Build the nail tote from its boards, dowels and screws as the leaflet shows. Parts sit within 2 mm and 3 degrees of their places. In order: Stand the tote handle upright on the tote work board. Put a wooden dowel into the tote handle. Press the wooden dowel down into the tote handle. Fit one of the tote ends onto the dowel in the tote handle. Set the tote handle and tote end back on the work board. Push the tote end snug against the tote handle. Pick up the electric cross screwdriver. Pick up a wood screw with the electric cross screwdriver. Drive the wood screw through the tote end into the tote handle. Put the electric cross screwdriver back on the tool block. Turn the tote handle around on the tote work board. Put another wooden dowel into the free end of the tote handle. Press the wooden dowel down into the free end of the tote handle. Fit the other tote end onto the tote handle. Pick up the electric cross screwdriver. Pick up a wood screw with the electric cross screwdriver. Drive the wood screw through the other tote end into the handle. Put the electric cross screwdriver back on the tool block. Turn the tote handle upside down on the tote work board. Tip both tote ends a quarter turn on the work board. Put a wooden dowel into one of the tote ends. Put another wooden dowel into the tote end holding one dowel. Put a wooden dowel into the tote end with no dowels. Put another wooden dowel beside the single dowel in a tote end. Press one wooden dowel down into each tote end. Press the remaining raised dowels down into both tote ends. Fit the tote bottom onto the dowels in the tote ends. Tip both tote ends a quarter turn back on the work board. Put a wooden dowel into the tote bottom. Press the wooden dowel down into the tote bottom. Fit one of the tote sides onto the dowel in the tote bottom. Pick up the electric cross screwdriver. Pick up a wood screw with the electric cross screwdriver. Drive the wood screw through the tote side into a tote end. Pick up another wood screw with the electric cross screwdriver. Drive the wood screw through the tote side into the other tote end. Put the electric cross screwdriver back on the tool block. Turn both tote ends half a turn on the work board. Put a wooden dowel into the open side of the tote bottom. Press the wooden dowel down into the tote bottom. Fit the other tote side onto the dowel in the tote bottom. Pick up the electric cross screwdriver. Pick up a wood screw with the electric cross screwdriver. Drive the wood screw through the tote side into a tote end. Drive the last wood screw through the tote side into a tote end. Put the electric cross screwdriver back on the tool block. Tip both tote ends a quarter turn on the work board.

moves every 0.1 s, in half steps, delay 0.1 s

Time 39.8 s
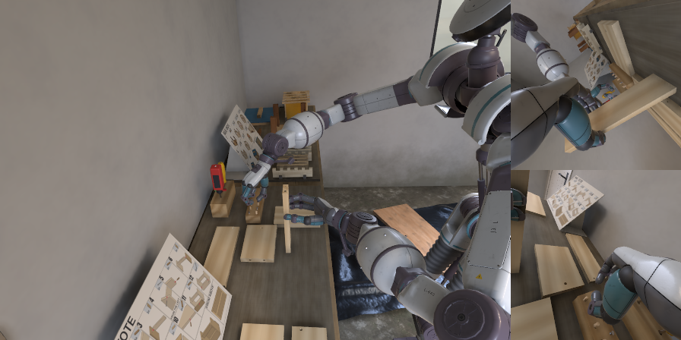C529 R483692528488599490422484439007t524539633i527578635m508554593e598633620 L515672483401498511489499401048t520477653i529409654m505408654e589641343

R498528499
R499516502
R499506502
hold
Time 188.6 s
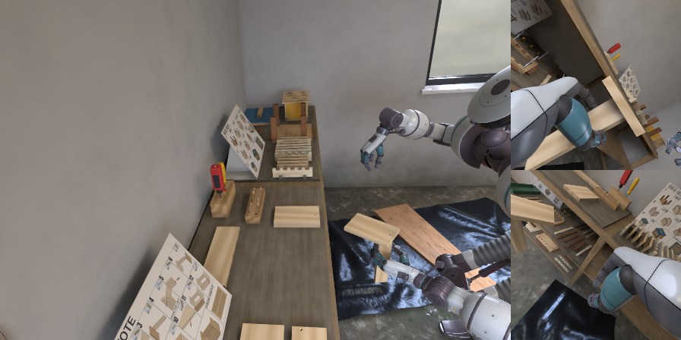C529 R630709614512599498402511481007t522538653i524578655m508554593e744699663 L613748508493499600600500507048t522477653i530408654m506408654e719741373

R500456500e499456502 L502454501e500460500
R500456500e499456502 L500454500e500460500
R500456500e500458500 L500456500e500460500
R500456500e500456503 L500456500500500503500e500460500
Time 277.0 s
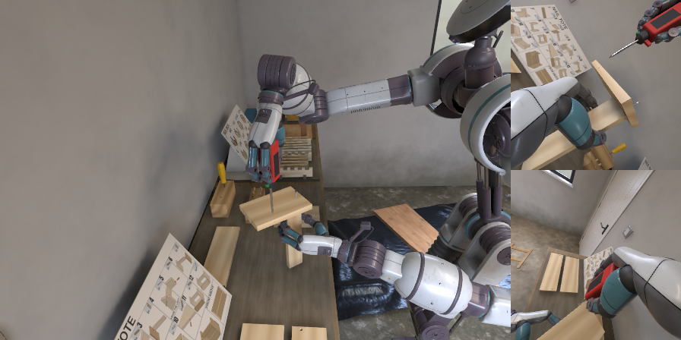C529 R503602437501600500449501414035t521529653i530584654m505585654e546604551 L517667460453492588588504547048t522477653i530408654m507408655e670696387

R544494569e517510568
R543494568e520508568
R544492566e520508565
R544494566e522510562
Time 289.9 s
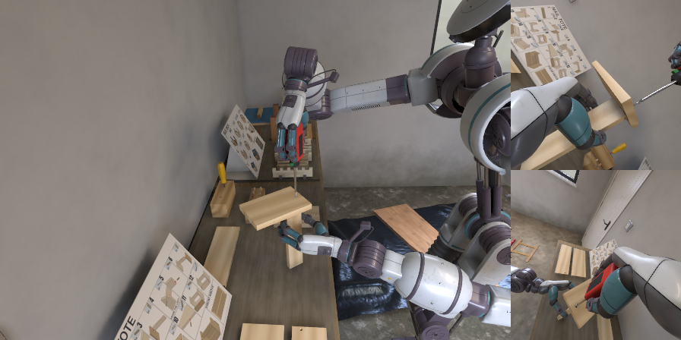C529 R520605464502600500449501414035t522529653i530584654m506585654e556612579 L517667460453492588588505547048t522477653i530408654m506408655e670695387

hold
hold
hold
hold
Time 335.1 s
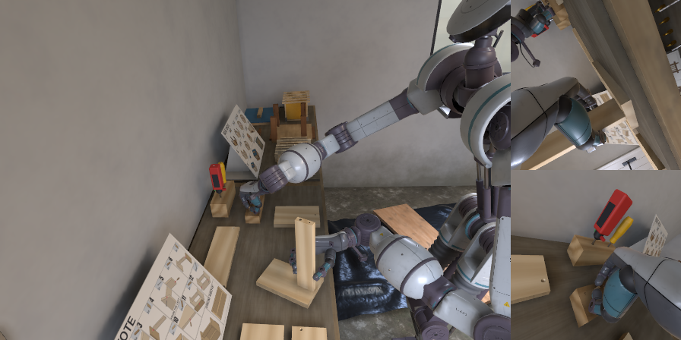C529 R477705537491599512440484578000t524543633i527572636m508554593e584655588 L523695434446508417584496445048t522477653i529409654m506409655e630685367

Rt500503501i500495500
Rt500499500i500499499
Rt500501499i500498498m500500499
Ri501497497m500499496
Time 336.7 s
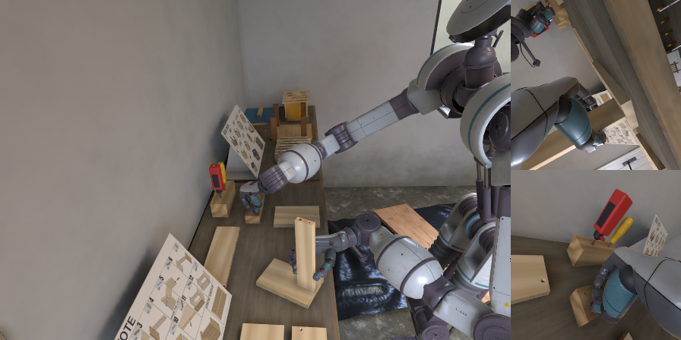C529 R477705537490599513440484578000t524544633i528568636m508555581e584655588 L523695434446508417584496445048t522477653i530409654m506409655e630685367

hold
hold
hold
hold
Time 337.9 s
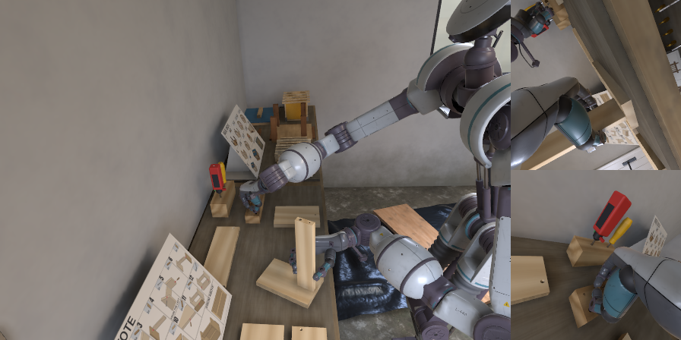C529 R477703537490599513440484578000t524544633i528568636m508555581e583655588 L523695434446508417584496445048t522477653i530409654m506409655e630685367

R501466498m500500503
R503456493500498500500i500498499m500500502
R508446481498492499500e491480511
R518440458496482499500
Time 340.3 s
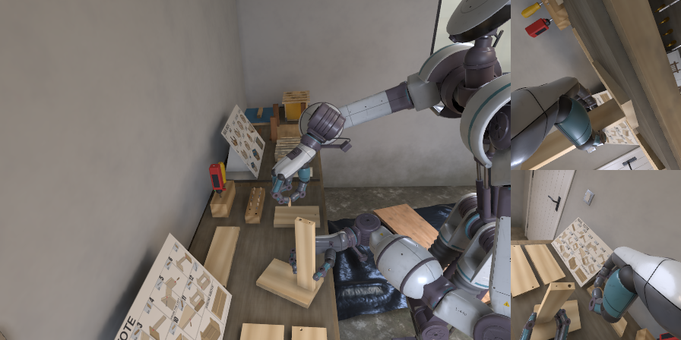C529 R514636447487599493411485457000t525544633i527568635m508555581e559631570 L523695434446508416584496445048t522477653i530409654m506409655e630685367

R517498457500480503500t500503499i500497499
R508514481t500504499 Lt504458487i500527492m500513496
R502516494t500503499i500498499
R500514500t500502499m500500502
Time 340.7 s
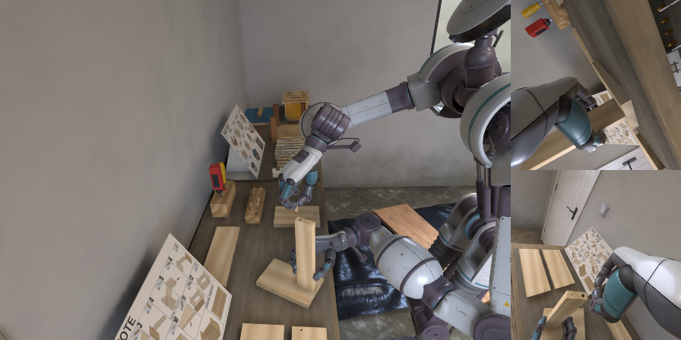C529 R517635439486599492417484446000t524545633i527568636m508555581e557630564 L523695434446508417584496445048t522477653i530409654m506409655e630685367

Rm500500503
hold
R498500499500498500500m500500502
hold
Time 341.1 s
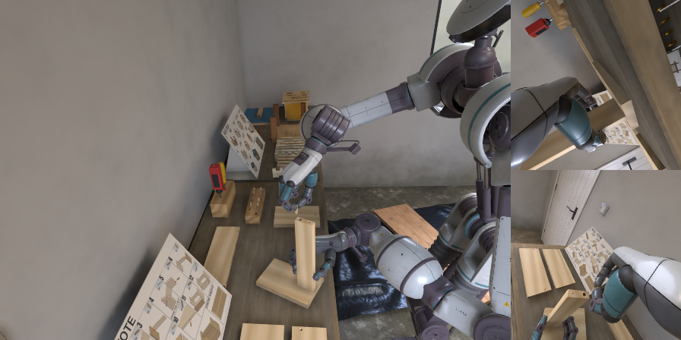C529 R517636439486599491417484446000t524544633i527568636m508555584e557631564 L523695434446508417584496445048t521477653i530409654m506409655e630685367

R500500500
R503502497
R505504494
R507508488
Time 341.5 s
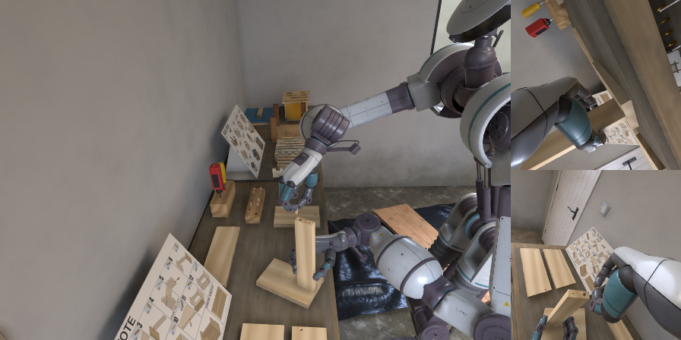C529 R517636438487599491418484446000t524544633i527568636m508555585e557631564 L523695434446508417584496445048t521477653i530409654m506409655e630685367

R510510485
R508512486
R506510492
R501506498
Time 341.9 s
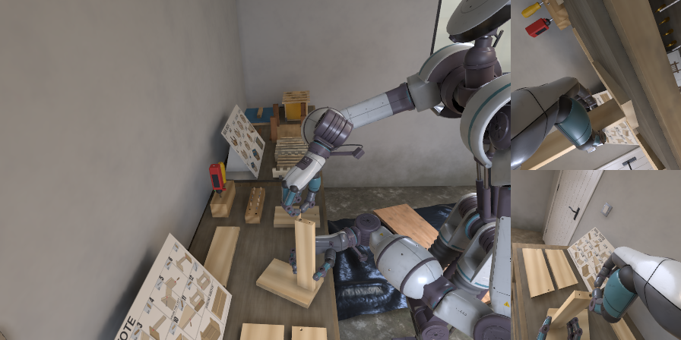C529 R519639436487599491418484446000t524544633i527568636m508555585e557632562 L523695434446508417584496445048t521477653i530409654m506409655e630685367

hold
hold
hold
hold
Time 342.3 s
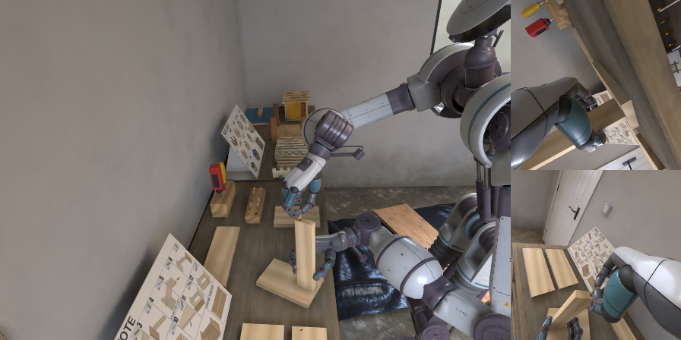C529 R519639436487599491418484446000t524544633i527568636m508555585e557633562 L523695434446508417584496445048t521477653i530409654m506409655e630685367

hold
hold
hold
R500502500
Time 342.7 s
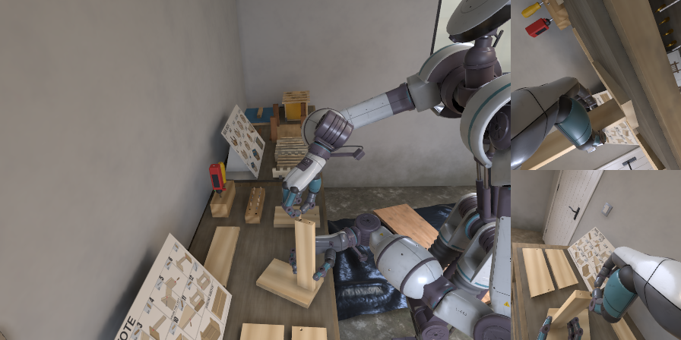C529 R519639436487599491418484446000t524544633i527568636m508555585e557633562 L523695434446508417584496445048t521477653i530409654m506409655e630685367

R500504500
hold
R500506500
R501506498
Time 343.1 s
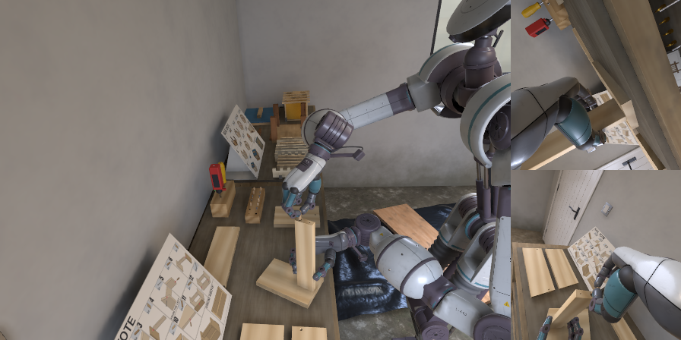C529 R519640436487599491418484446000t524544633i527568636m508555585e558633562 L523695434446508417584496445048t521477653i530409654m506409655e630685367

R501506498
R500504500
R500506500
R500508500
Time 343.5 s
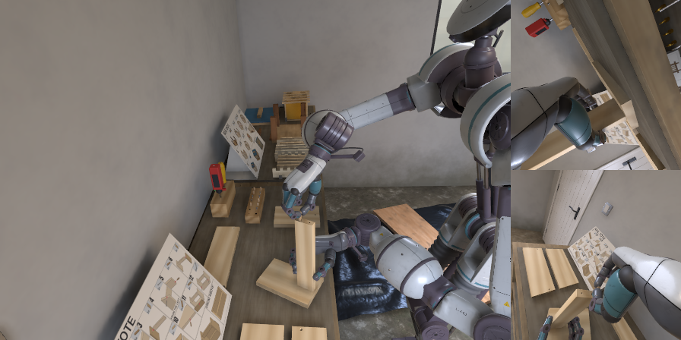C529 R519640436486599491418484446000t524544633i527568635m508555585e558633562 L523695434446508417584496445048t521477653i530409654m506409655e630685367

R500500500 L500498500
hold
hold
L500500500
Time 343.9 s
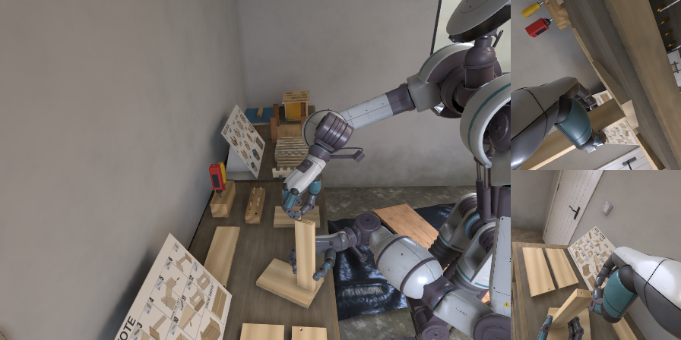C529 R519640436487599491418484446000t524545633i527568636m508555585e558634562 L523695434446509417584496445048t522477653i530409654m506409655e630685367

hold
hold
hold
hold
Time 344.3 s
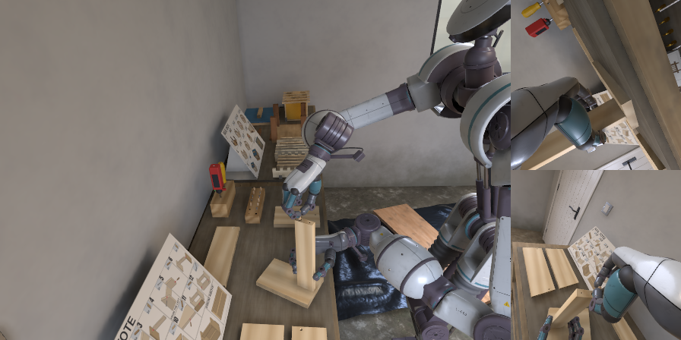C529 R519640436487599491418484446000t524545633i527568636m508555585e558633562 L523695434446508417584496445048t522477653i530409654m506409655e630685367

hold
hold
R500498500
hold
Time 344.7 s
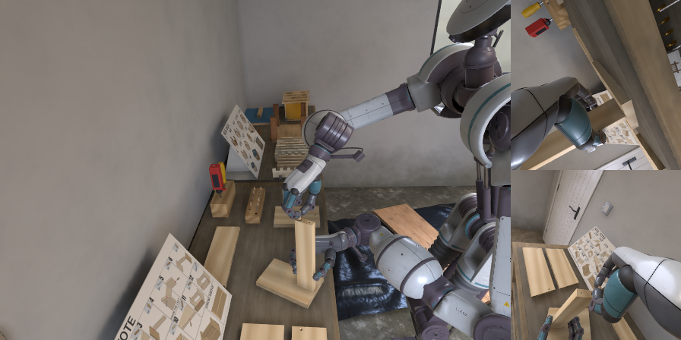C529 R519640436487599491418484446000t524545633i527568636m508555585e558633562 L523695434446509417584496445048t522477653i530409654m506409655e630685367

R503498500
hold
R503500500
hold
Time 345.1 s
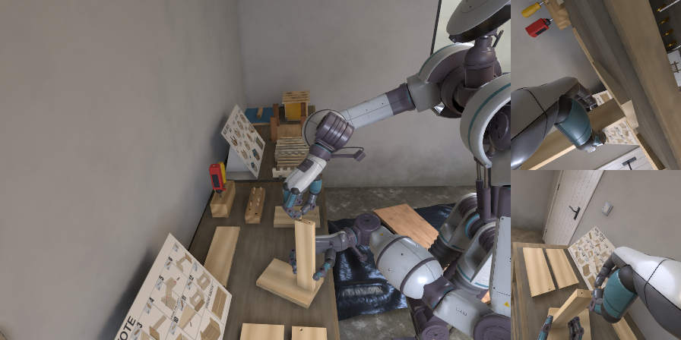C529 R519640436487599491418484446000t524545633i527568636m508555585e558633562 L523695434446508417584496445048t522477653i530409654m506409655e630685367

hold
hold
hold
hold
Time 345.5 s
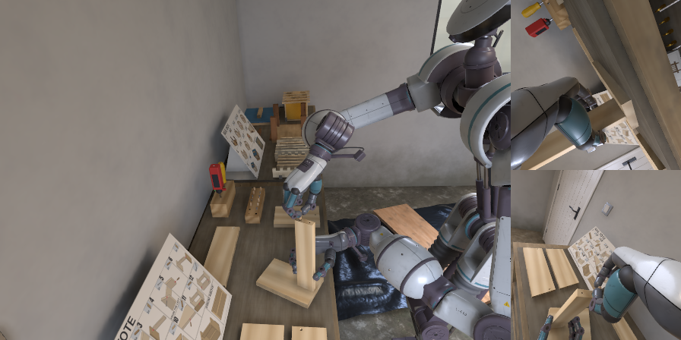C529 R519640436487599491418484446000t524545633i527568636m508555585e558633562 L523695434446508417584496445048t522477653i530409654m506409655e630685367

R500502500
hold
R500504500
R500504500
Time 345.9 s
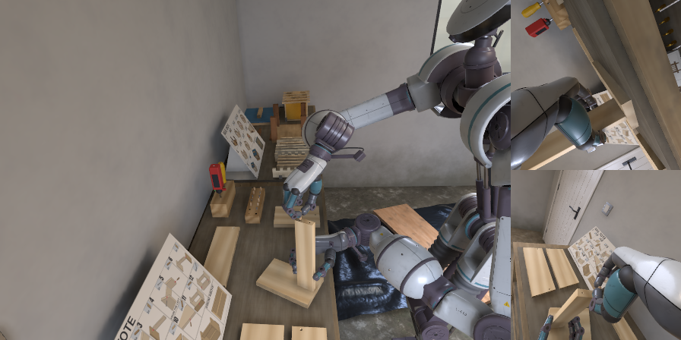C529 R519640436487599491418484446000t524545633i527568636m508555585e558634562 L523695434446508417584496445048t522477653i530409654m506409655e630685367

R500506500
R500504500
R500504500
hold
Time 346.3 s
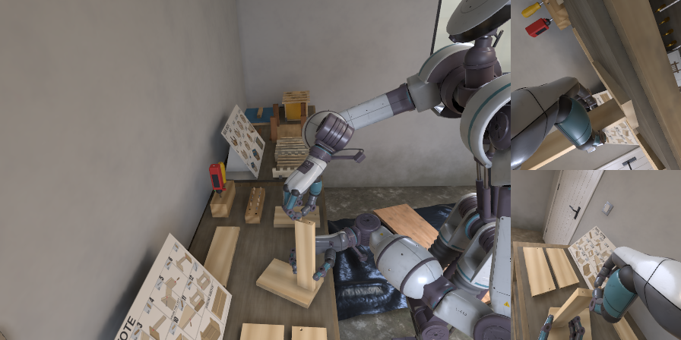C529 R519641436487599491418484446000t524545633i527568636m508555585e558634562 L523695434446509417584496445048t522477653i530409654m506409655e630685367

hold
hold
hold
R500502500
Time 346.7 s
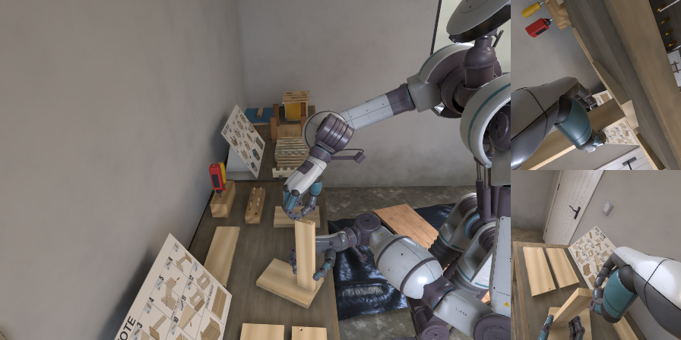C529 R519641436487599491418484446000t524545633i527568636m508555585e558634562 L523695434446509417584496445048t522477653i530409654m506409655e630685367

hold
hold
hold
R500502500
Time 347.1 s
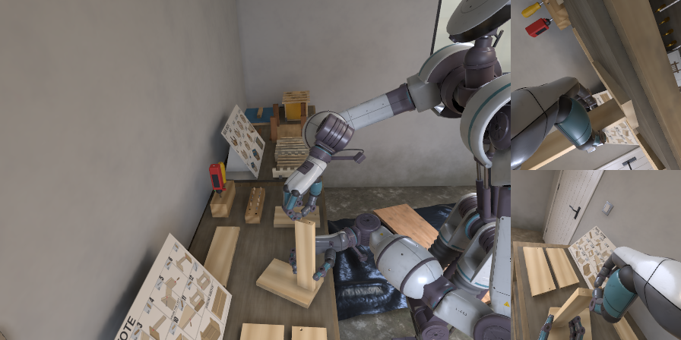C529 R519641436487599491418484446000t524545633i527568636m508555585e558634562 L523695434446508417584496445048t522477653i530409654m506409655e630685367

hold
hold
R499502502
hold
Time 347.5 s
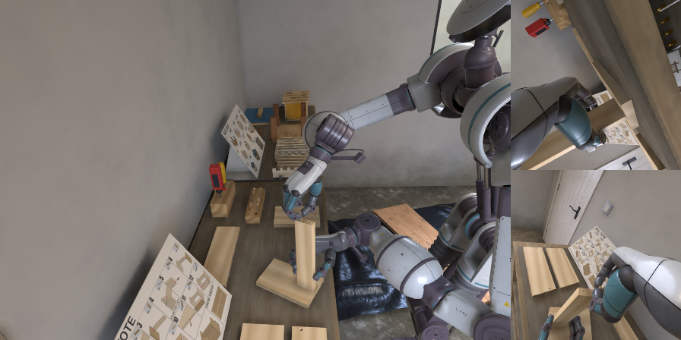C529 R519642436487599491418484446000t524545633i527568636m508555585e558634562 L523695434446508417584496445048t521477653i530409654m506409655e630685367

hold
hold
Rt501501500i500499500
Rt500501500
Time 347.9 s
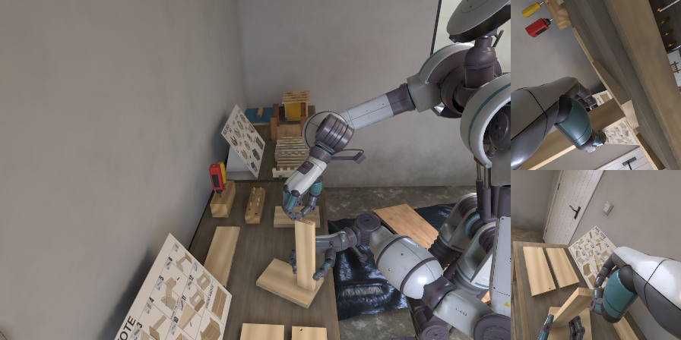C529 R519642436487599491418484446000t524545633i527568635m508555585e558634562 L523695434446509417584496445048t521477653i530409654m506409655e630685367

Rt500499500i500501500
hold
Rt500498500i500502500
Rt500498500
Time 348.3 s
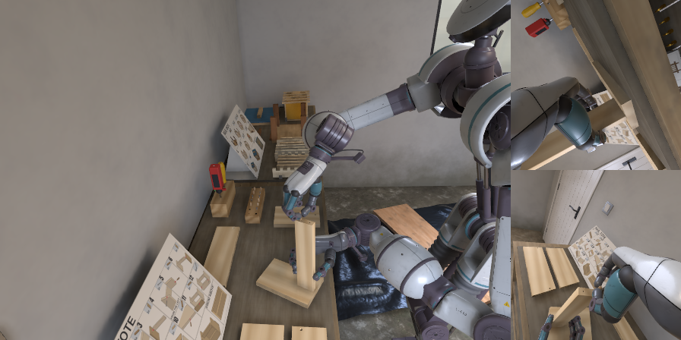C529 R519642436487599492418484446000t524544633i527569636m508555585e558634562 L523695434446509417584496445048t521477653i530409654m506409655e630685367

Rt500496500i499504500
Rt500494500i499509499m500500503
Rt500496500m500499504
Ri499505500m500500506
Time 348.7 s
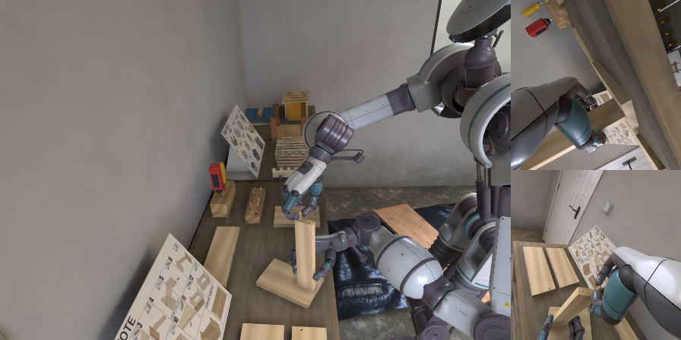C529 R519642436487599491418484446005t524539633i527575635m508555586e558634563 L523695434446509417584496445048t522477653i530409654m506409655e630685367

Rm500500505
Rt500501500
R501498498m500500502 Lt505458487
R500492500
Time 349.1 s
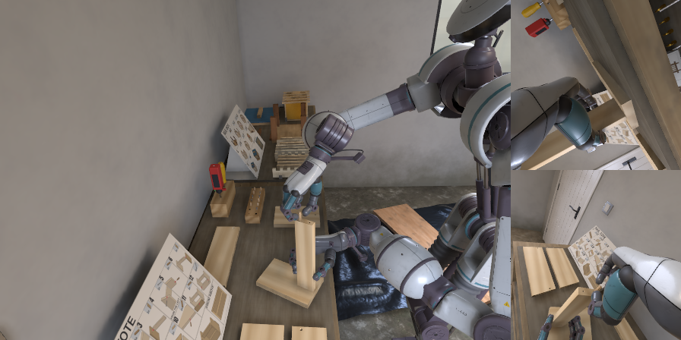C529 R519642436487599491418484446007t524538633i526578635m508554592e558634563 L523695434446508417584496445048t522477653i530409654m506409655e630685367

R500484500
R500472500
R500468500
R500470500
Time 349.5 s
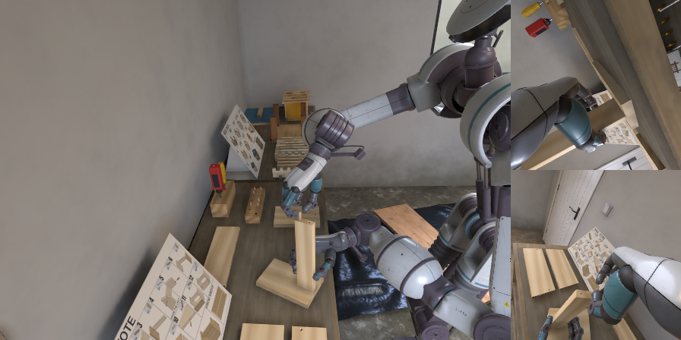C529 R519638436487599491418484446007t524539633i526578635m508554592e558633562 L523695434446508417584496445048t522477653i530409654m506409655e630685367

R500480500
R500490500
hold
hold
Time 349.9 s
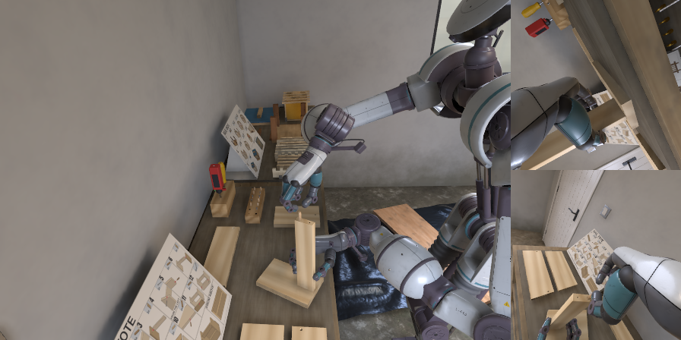C529 R519634436487599491418484446007t524539633i526578635m508554592e556631561 L523695434446508417584496445048t522477653i530409654m506409655e630685367

R500500500
Rt501500501i500501501
Rt522510504i498516508m500500511
Rt547530498i500553510m498522547
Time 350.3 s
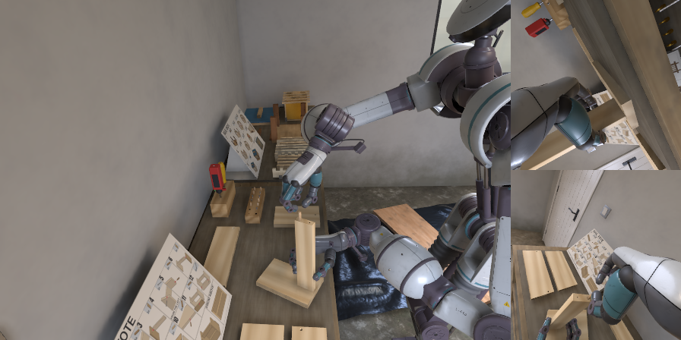C529 R519634436487599491418484446007t525539633i526579636m508554593e556631561 L523695434446508417584496445048t522477653i530409654m506409655e630685367

Rt557551482i505579496m496580560
Rt540565465i510577479m498622530
Rt505565457i511548475m500614487
Rt487544470i508520484
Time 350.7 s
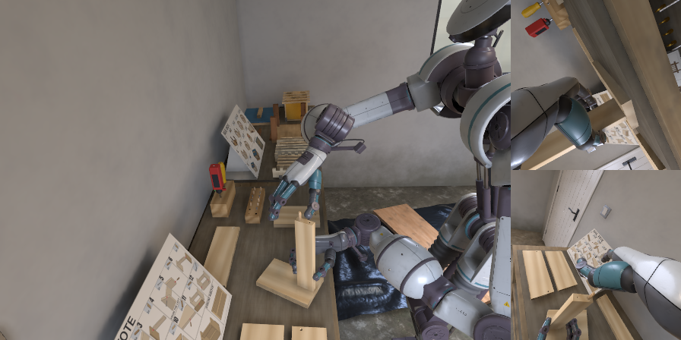C529 R519634436487599491418484446041t589596613i531665632m505650653e556631561 L523695434446508417584496445048t522477653i530409654m506409655e630685367

Rt489519485i503501499m501513490
Rt497496503i496480518m500484512
Rt497477514i489443534m499431526
Rt484460518i489408530m501386494
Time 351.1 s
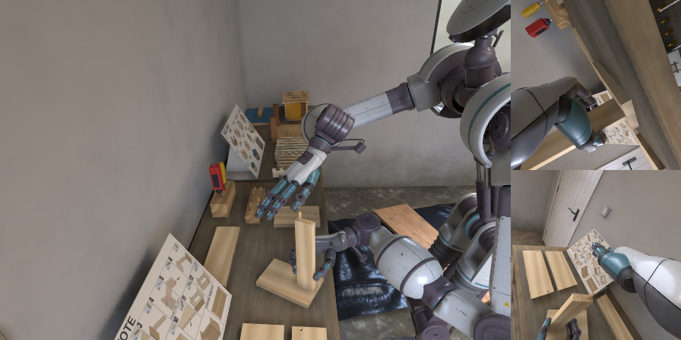C529 R519634436487599491418484446025t576623594i534664634m506674640e556631561 L523695434446508417584496445048t522477653i530409654m506409655e630685367

Rt468448509i495410514m502392454
Rt461452496i499443500m502438444
Rt472467492i501476496
Rt483483493m501497490
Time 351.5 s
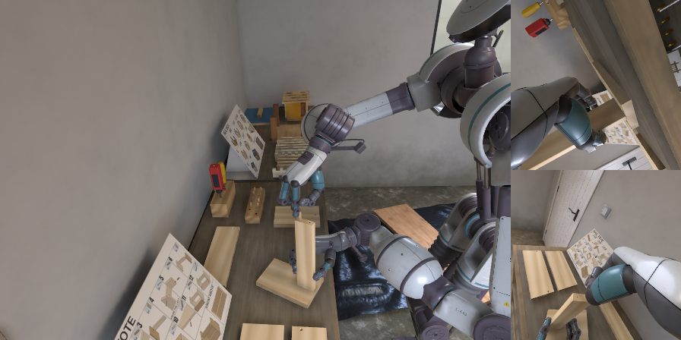C529 R519634436487599491418484446000t543567607i525568656m508556603e556631561 L523695434446508417584496445048t522477653i530409654m506409655e630685367

Rt494495494i500497499m501499493
Rt498498498i500498499
Rt498498499i501495498
Ri501494499m500500498
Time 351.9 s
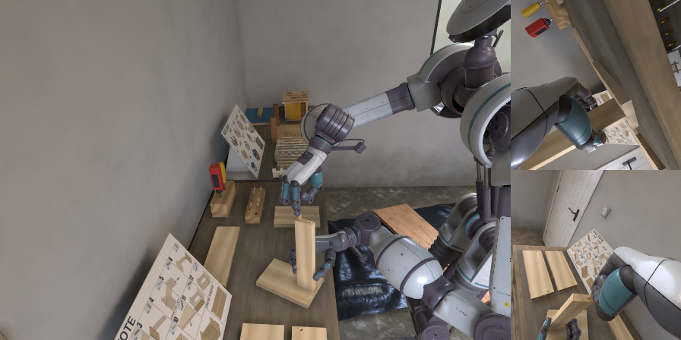C529 R519634436487599491418484446000t532556601i525565655m509554594e556631561 L523695434446508417584496445048t522477653i530409654m506409655e630685367

Ri500501501
Ri500496499
hold
R502496501496500502500i501493498
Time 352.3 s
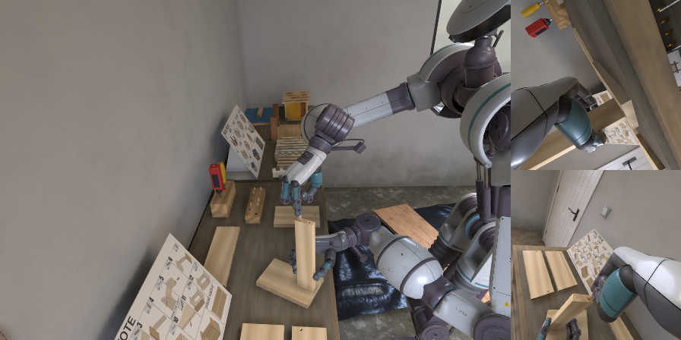C529 R519634436487599491418484446000t530555600i525563654m509554593e556631561 L523695434446508417584496445048t522477653i530409654m506409655e630685367

R503492505491500505500i501496499
R505486509484500507500i501496499
R506482515478500511500
R506484512478500511500i500499500
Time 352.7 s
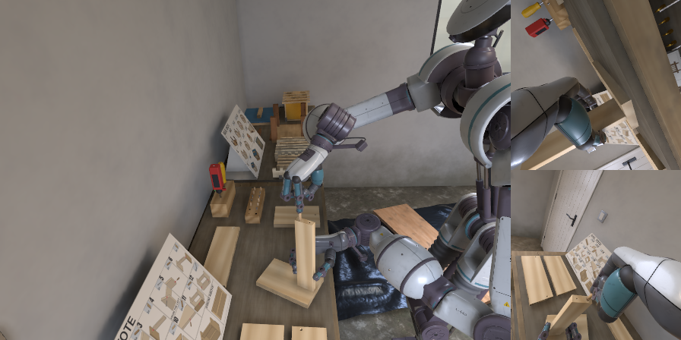C529 R520632436483597484418477447000t530555600i526559653m509554593e558633564 L523695434446509417584496445048t522477653i530409654m506409655e630685367

R504494508482500509500i499501500
R503502503488498506500e515516520
R500508500
R499506502
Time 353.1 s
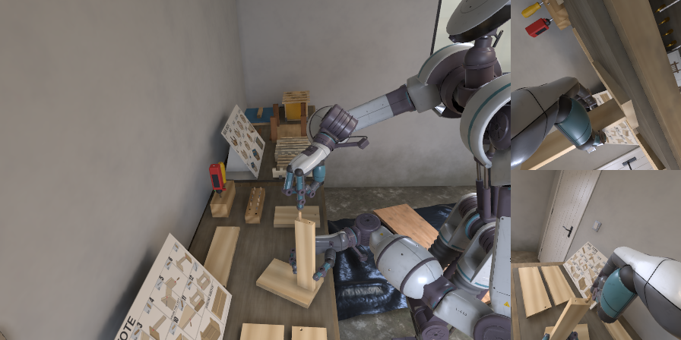C529 R520631437478594474420467450000t530554600i526560654m509554593e563639569 L523695434446509417584496445048t522477653i530409654m506409655e630685367

R500504500500500500500
hold
R501500498
hold
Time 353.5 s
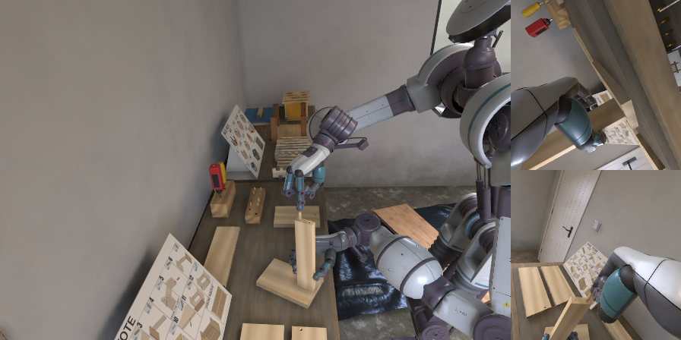C529 R520632438478594473420467450000t530554600i526560654m509554593e563639570 L523695434446509417584496445048t522477653i530409654m506409655e630685367

hold
hold
Ri500501500
R500502500
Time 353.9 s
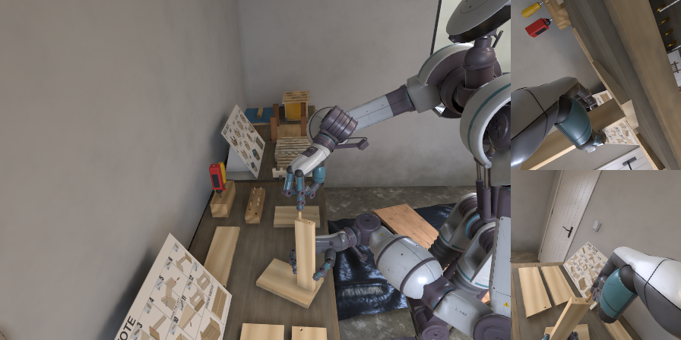C529 R520632437478594473420467450000t530554600i526560654m509554593e563639570 L523695434446508417584496445048t522477653i530409654m506409655e630685367

hold
R500504500
R500504500
R500506500
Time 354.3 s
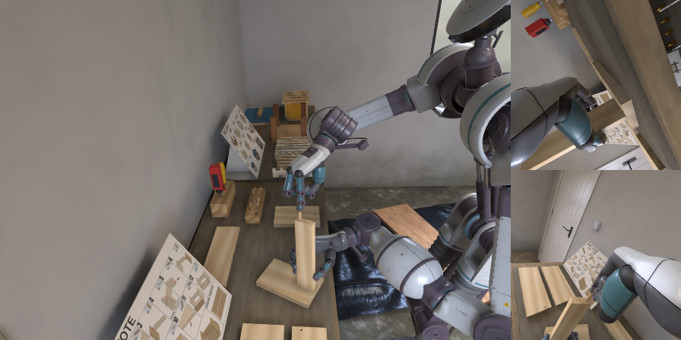C529 R520632437478594473420467450000t530554600i526560654m509554593e563639570 L523695434446509417584496445048t522477653i530409654m506409655e630685367

R500506500
hold
R500504500
hold
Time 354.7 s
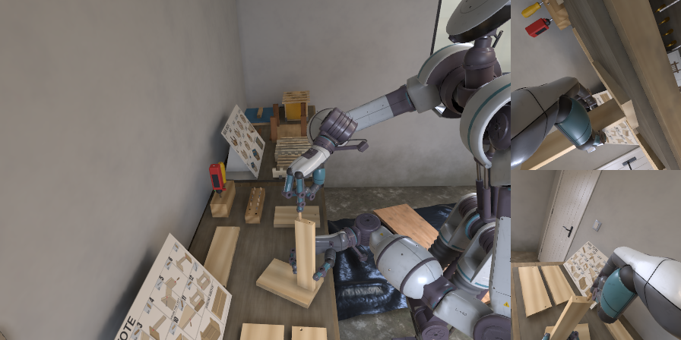C529 R520633437478594473420467450000t530554600i526560654m509554593e563640570 L523695434446508417584496445048t522477653i530409654m506409655e630685367

hold
hold
R500502500
R500504500
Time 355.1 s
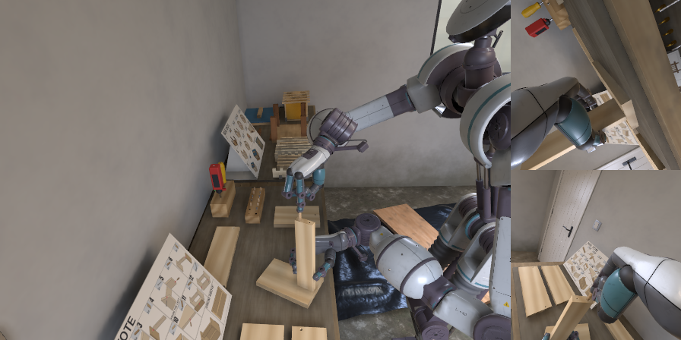C529 R520633437478594473420467450000t530554600i526560654m509554593e563640570 L523695434446509417584496445048t522477653i530409654m506409655e630685367

R500506500
R500506500
R500506500
Ri500502501
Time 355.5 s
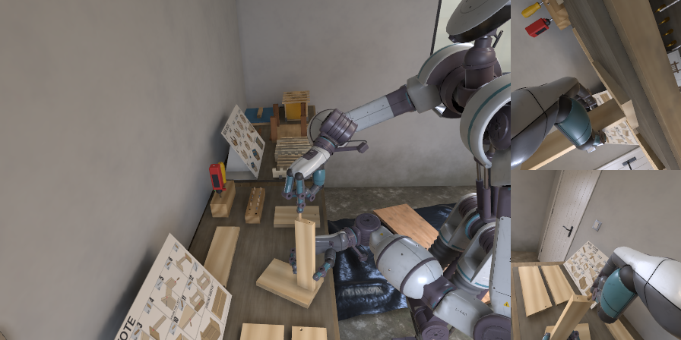C529 R520634437478594473420467450000t530554600i526560654m509554593e564640570 L523695434446508417584496445048t522477653i530409654m506409655e630685367

hold
Ri499501500
hold
hold
